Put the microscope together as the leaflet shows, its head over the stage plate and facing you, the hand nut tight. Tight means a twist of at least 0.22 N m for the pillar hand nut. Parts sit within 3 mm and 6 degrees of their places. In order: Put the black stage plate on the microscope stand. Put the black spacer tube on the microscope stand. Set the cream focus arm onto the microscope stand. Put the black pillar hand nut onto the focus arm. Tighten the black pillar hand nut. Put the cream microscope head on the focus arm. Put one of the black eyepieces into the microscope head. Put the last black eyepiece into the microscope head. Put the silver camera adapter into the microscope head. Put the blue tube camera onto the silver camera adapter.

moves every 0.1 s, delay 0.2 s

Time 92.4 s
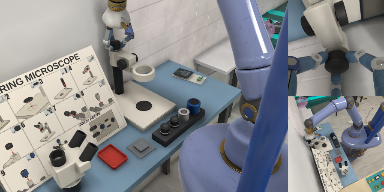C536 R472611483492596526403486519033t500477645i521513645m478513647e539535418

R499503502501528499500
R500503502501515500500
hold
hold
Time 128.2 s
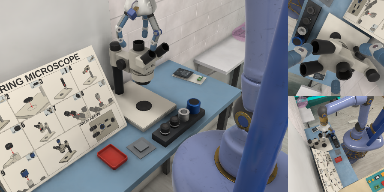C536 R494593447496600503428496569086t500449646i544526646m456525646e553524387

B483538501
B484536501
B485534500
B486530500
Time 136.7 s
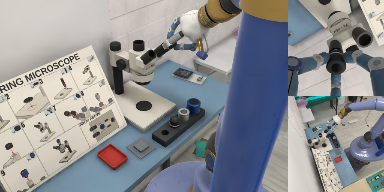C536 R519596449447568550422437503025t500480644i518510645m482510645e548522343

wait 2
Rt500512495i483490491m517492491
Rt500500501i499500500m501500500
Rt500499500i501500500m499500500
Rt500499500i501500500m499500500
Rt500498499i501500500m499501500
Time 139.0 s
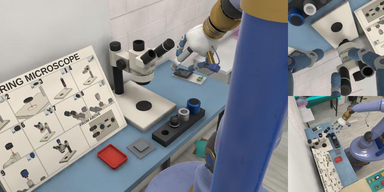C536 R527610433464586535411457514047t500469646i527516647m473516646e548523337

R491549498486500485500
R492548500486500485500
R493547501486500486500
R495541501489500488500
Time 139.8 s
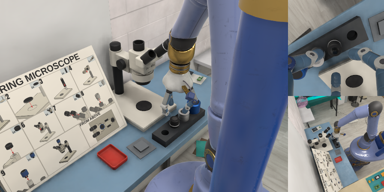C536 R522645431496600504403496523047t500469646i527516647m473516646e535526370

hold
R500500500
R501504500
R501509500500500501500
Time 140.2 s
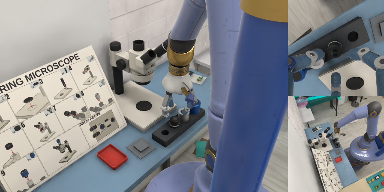C536 R522646431497600504403496522047t500469646i527516647m473516646e534527372

R501515500
R501521499
R501521499
R501515500
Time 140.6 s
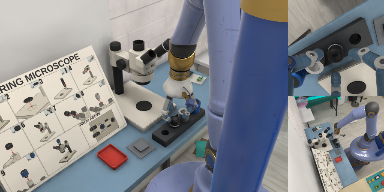C536 R523653431496600504403495522047t500469646i527516647m473516646e533528377

R500508500
R500503500
hold
hold
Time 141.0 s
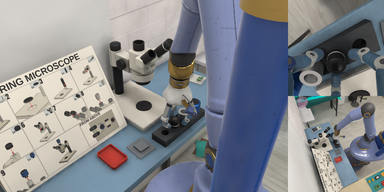C536 R523657431496600504403495522047t500469646i527516647m473516646e532530380

hold
Rt500505500i495497500m504498500
Rt500510500i490494500m509495500
Rt500503499i495497498m505497499
Rt500514495i481489491m519489492
Rt500503500i497498500m502499500
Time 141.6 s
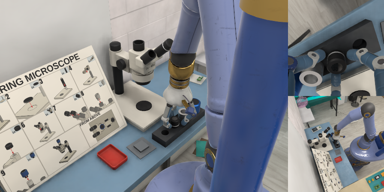C536 R523657431496600504403495522038t500473646i523514647m476514646e532530380

Rt500499501i500501501m500501501
Rt500511495i484491492m516491492
Rt500523487i470482478m530482478
R500495500t500527484i466480473m534481474
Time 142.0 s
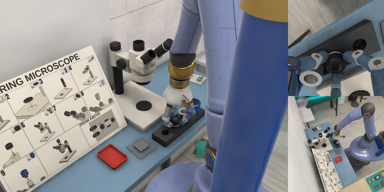C536 R523657431496600504403495522029t500477646i519511646m481511646e532530380

R500484500t500526485i468482475m531482476
R500471500501500502500
R501460499504500505500i467481474m531482476
R502453498508500509500t500526485
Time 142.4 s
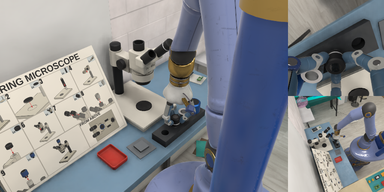C536 R523652431496600504403495522025t500479644i517510645m483510644e534527374

R503449496510500512500
R503448495511500513500
R503449495512500513500
R504449494512500513500
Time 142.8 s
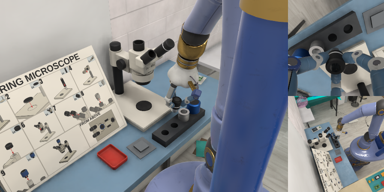C536 R523634430484598514404481521025t500479644i517510645m483510644e541523358

R503449494513500514500
R500449495513500514500
R497449496513500514500
R491454501512500513500
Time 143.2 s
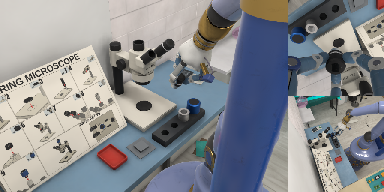C536 R524608428462586535412455514025t500479644i517510645m483510644e549524328

R483462507511500512500
R480475511509500509500
R481491512505500505500
R487500510502500502500
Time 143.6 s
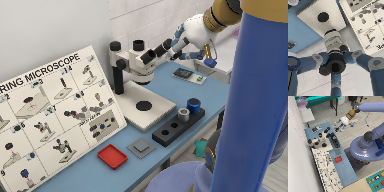C536 R519589429448570549422438505025t500479644i517510645m483510644e553527320

R494502505
hold
hold
hold
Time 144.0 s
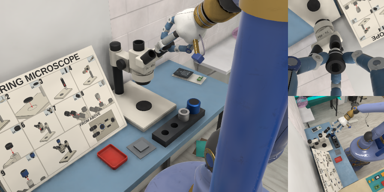C536 R514588433446567551423436503025t500479644i517510645m483510644e553526322

R496504504499500499500
R491508508498500498500
R490511510
R492511509500501499500
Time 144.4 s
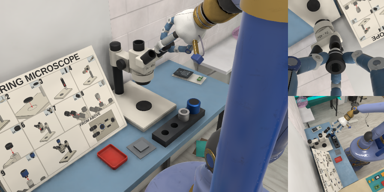C536 R513589433446568550423436503025t500479644i517510645m483510644e553526323

R493511507
R492510507
R494508506
R496506504
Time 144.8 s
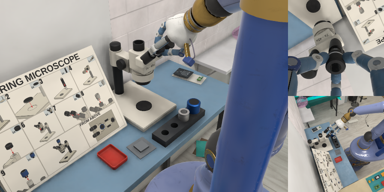C536 R509594437448569550422438505025t500479644i517510645m483510644e551524329

R498503502
R499501501
Ri467480473m531481476
hold
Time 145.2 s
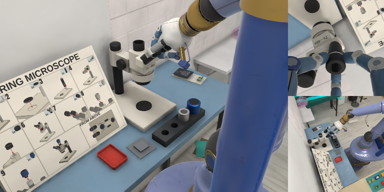C536 R507597439448569550422438505025t500479644i517510645m483510644e551524333

Rt500520489i473484481m525485483
Rt500507497i490494495m509495496
Rt500499500i500500501m500501500
Rt500499500i501501500m499501500
Rt500499500i501501500m499501500
Rt500498500i501501500m499501500
Rt500494500i506503500m494503500
Rt500488501i511506500m490506501
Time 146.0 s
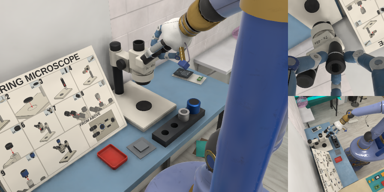C536 R507597439448569550422438505030t500476645i520512645m481511645e551524333

Rt500491502i509505501
Rt500495501m494503501
R501499499m497502501
R505492495i501501500m498501501
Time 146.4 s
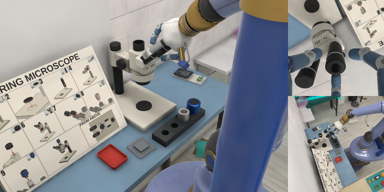C536 R507597439448569550422438505052t500465646i529517646m472517646e551524333

R510486490
R515487487499500499500
R519493487497499497500
R523508488493499494500
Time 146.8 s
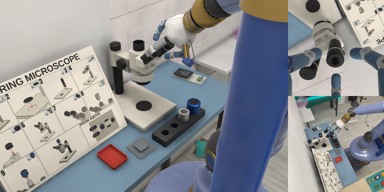C536 R511592435448569550422438505054t500465646i530518646m470518647e552525327

R527524491490500490500
R526536496488500487500
R523543501487500487500
R520547507486500486500
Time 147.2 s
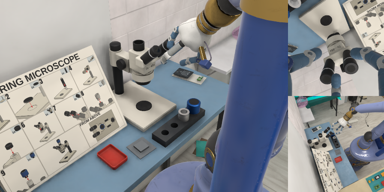C536 R521599431456579542416447510054t500465646i530518646m470518647e551525326

R516548511486500485500
R511549515486500485500
R507549517486500486500
R503548515487500486500
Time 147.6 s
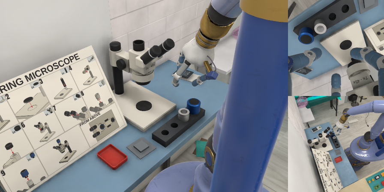C536 R530623435477595521406472519054t500465646i530518646m470518647e543522352

R501547512488500487500
R500537508492500491500
R500525504497500495500
R500512500
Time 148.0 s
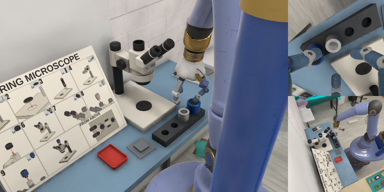C536 R531642440494600504403493522054t500465646i530518646m470518647e536528376

R499504499
hold
hold
R501505500
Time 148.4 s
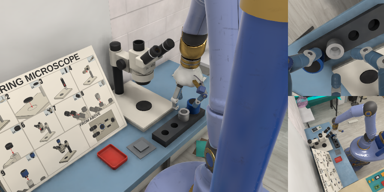C536 R531646441495600504403495522054t500465646i530518646m470518647e535529378

R502512499500500499500
R501519499
R500522499
R501518500
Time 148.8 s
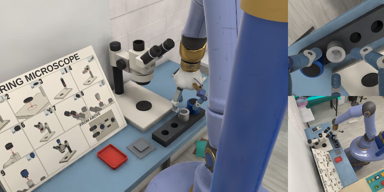C536 R532651440496600504403496522054t500465646i530518646m470518647e534530381

R501512500
R500506499
hold
hold
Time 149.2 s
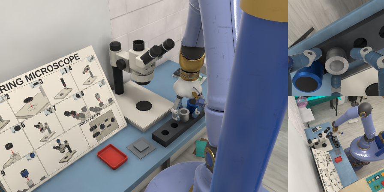C536 R532657440496600504403496522054t500465646i530518646m470518647e534532385

hold
Rt500502500i498499500m502498500
Rt500507500i494496500m507496500
Rt500511500i490494500m510494500
Rt500504499i495497499m506497498
Rt500514495i481489492m519489491
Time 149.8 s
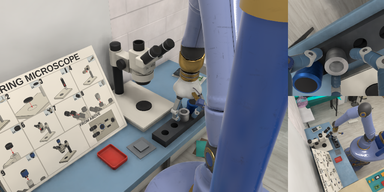C536 R532657440496600504403495522049t500468646i528517646m472516647e534532385

Rt500503500i501500500m500500501
Rt500508498i489494496m511494496
Rt500520491i475485485m526486485
R500498500t500528484i465479474m536480473
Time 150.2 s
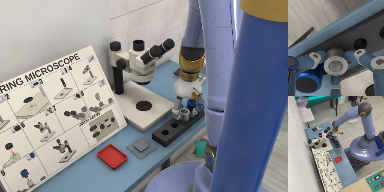C536 R532657440496600504403495522034t500475645i522512645m479512646e534532385

R500489500t500525487i468482479m532482478
R500477500t500523488i471483481m530484480
R501463500t500522489i472484483m529484482
R501453500t500521489i473484483m528485482
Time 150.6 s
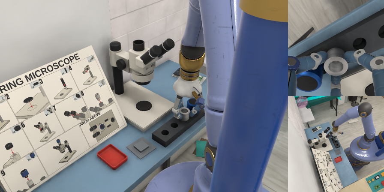C536 R532653440496600504403495522031t500476645i520512645m480511645e534530381

R502447498t500521490i474484484
R503446497500500501500m528486483
R503445498501500501500
R502445498
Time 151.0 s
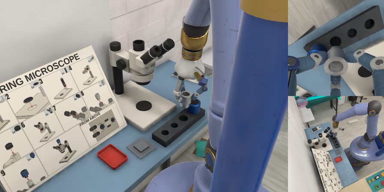C536 R532632439496600505403495522031t500476645i520512645m480511645e538525367

R500446498500500501500t500520490
R498446500
R495446502500499501500
R490447505
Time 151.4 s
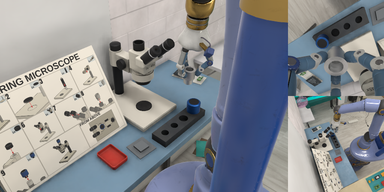C536 R533608438495600506403493523031t500476645i520512645m480511645e542523356

R482450510
R475455515499500499500
R467463520
R460473524498500500500
